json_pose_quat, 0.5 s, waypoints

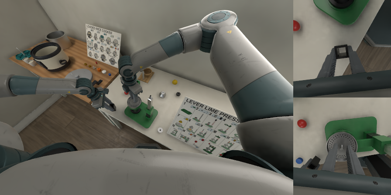R 449 98 166, -1 -2 -100, -71 -71 2, 25. L 434 270 63, 5 -25 -97, -98 -19 0, 31. Base. Camera 125 7 704, 53 2 -85, 4 -100 0
{"right": {"position": [0.449, 0.098, 0.166], "rotation": [0.009, 0.924, -0.382, 0.001], "gripper": 0.025}, "left": {"position": [0.434, 0.270, 0.063], "rotation": [0.084, 0.765, -0.631, 0.099], "gripper": 0.031}, "base": [0.000, 0.000, 0.000]}

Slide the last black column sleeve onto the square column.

{"right": {"position": [0.525, 0.012, 0.174], "rotation": [0.007, 0.973, -0.232, 0.000]}, "left": {"position": [0.453, 0.214, 0.192], "rotation": [0.093, 0.695, -0.707, 0.091], "gripper": 0.021}}
